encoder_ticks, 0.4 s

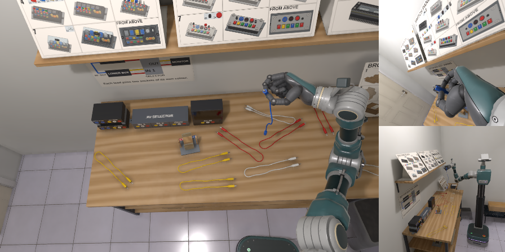R joints -46 46 121 122 89 -81 83, 206 -536 618, 93 25 -26, 26 -97 -1, 1, tips 17 34 106, 19 56 108, 6 45 62, -10 43 55, -22 42 51. Torso joints 856. Base. Camera 329 -133 1276, 12 -41 -91, -99 -7 -10
1525,2576,3419,3438,3061,1126,2988,1,17,34,106,19,56,108,6,45,62,-10,43,55,-22,42,51,856,0,0,2048

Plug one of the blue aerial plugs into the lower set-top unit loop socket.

1525,2575,3420,3438,3062,1126,2988,0,18,40,104,20,50,105,6,44,63,-10,43,55,-22,42,51,856,106,25,2021
